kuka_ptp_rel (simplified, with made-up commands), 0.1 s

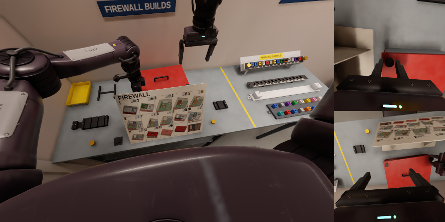R joints 136 27 -132 89 -73 40 143, 536 -202 340, 0 0 -100, 0 100 0, 110. L joints 92 12 -110 65 -73 10 54, 572 76 114, 0 0 -100, 100 1 0, 34. Torso joints 813. Base. Camera 123 -12 666, 48 -8 -87, -17 -99 0

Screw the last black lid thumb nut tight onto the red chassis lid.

R: PTP_REL {A1 -0.03, A2 -0.03, A3 -0.02, A4 -0.06, A5 0.01, A6 0.02, A7 -0.03}
L: PTP_REL {A1 -0.02, A2 -0.04, A3 -0.01, A4 -0.08, A5 0.00, A6 0.02, A7 -0.04}
L: GRIP(13.5)
